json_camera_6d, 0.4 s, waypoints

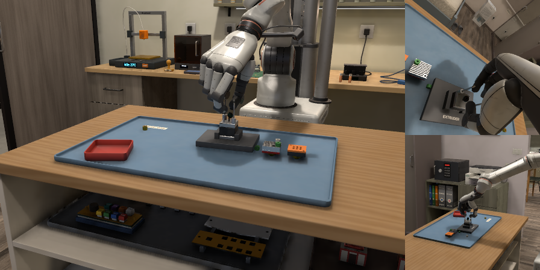R 60 -58 918, -15 91 38, -55 24 -80, 11, tips 24 43 155, 25 91 157, 9 61 104, -14 58 90, -31 56 84. Base. Camera 312, 1 -95 -30
{"arm": {"position": [0.060, -0.058, 0.918], "rotation": [0.819, 0.328, -0.470, -0.553, 0.239, -0.798], "gripper": 0.011, "thumb": [0.024, 0.043, 0.155], "index": [0.025, 0.091, 0.157], "middle": [0.009, 0.061, 0.104], "ring": [-0.014, 0.058, 0.090], "little": [-0.031, 0.056, 0.084]}, "base": [0.000, 0.000, 0.000]}

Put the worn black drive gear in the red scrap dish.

{"arm": {"position": [0.061, -0.056, 0.918], "rotation": [0.826, 0.324, -0.461, -0.542, 0.238, -0.806], "gripper": 0.011, "thumb": [0.024, 0.044, 0.155], "index": [0.025, 0.090, 0.157], "middle": [0.009, 0.061, 0.106], "ring": [-0.014, 0.057, 0.093], "little": [-0.030, 0.056, 0.084]}, "base": [0.000, 0.000, 0.000]}
